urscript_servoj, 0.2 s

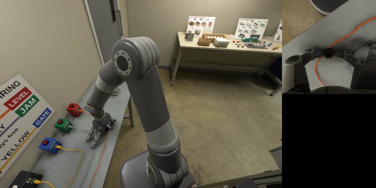R joints -3 27 30 126 -34 38 -74, 428 206 6, -1 0 -100, -42 91 0, 31, tips 0 -29 158, 30 125 157, 0 26 160, -30 125 157. Torso joints 741. Base. Camera 13 125 750, 63 -27 -73, -40 -92 0
servoj([-0.0511, 0.4744, 0.5158, 2.2020, -0.6013, 0.6599, -1.2852])
rq_move(203)
set_thumb([0.000, -0.029, 0.158])
set_index([0.030, 0.125, 0.157])
set_middle([0.000, 0.026, 0.160])
set_ring([-0.030, 0.125, 0.157])
set_torso([0.741])
set_base([0.000, 0.000, 0.0000])

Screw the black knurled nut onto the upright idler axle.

servoj([-0.0515, 0.4746, 0.5155, 2.2027, -0.6017, 0.6578, -1.2843])
rq_move(211)
set_thumb([0.000, -0.030, 0.158])
set_index([0.030, 0.126, 0.156])
set_middle([0.000, 0.020, 0.160])
